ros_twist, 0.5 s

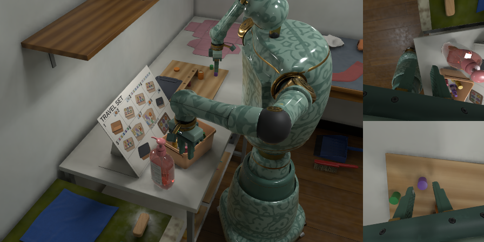R 144 -565 839, 0 1 -100, 17 99 1, 35. L 433 276 1036, -1 0 -100, 62 -78 -1, 28. Base. Camera 556 1162 1898, -10 -77 -63, -99 14 -2

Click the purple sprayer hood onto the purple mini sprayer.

right_twist: {linear: {x: 0.001, y: -0.003, z: -0.056}, angular: {x: 0.00, y: 0.00, z: 0.00}}
right_gripper: {position: 0.035}
left_twist: {linear: {x: 0.000, y: 0.000, z: 0.000}, angular: {x: 0.00, y: 0.00, z: 0.00}}
left_gripper: {position: 0.028}
cmd_vel: {linear: {x: 0.000, y: 0.000}, angular: {z: 0.000}}
